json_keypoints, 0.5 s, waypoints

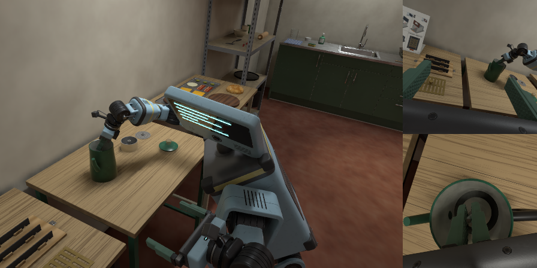R 691 -191 961, 46 5 -88, 11 -99 0, 7. L 304 424 1185, 84 -53 -12, -51 -84 16, 110. Base. Camera 265 888 1699, -2 -87 -50, -100 -3 9
{"right": {"points": [634.9, -196.8, 1067.0, 689.1, -177.1, 960.8, 692.0, -204.2, 960.8]}, "left": {"points": [203.7, 487.6, 1198.5, 271.2, 369.0, 1195.0, 337.7, 478.8, 1174.2]}, "base": [0.0, 0.0, 0.000]}

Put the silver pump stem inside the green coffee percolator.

{"right": {"points": [635.1, -196.9, 1047.9, 689.6, -180.6, 941.7, 691.7, -200.8, 941.7]}, "left": {"points": [203.5, 487.5, 1198.5, 271.1, 369.0, 1195.0, 337.6, 478.8, 1174.3]}, "base": [0.0, -0.2, 0.000]}
